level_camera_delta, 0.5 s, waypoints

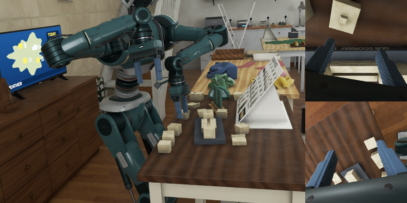R -29 232 1172, 7 96 -26, -86 19 48, 66. L 93 435 1410, 11 99 -4, 37 -1 93, 68. Base. Camera 522, -2 26 97, 100 7 0

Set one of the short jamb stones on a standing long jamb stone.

R499501500500499500500 L475505480505509513500 B500500500
